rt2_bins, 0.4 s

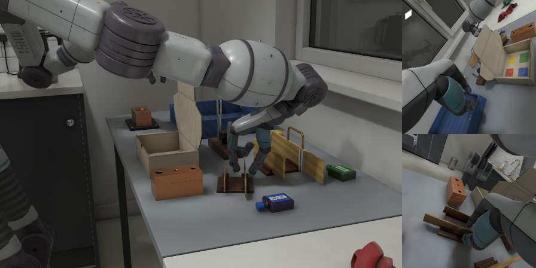R 684 -209 43, -12 3 -99, -93 35 13, 8, tips 21 38 153, 24 78 155, 9 54 93. L 480 217 214, 22 7 -97, -80 59 -14, 9, tips 22 -37 154, 24 -79 155, 8 -54 93. Base. Camera 460 -1279 440, 10 96 -27, 99 -11 -3

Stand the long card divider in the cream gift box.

0 128 128 128 128 128 128 246 128 131 128 128 124 128 128 128 128 128 128 128 128 128 128 235 128 128 128 128 128 128 128 128 128 128 128 128
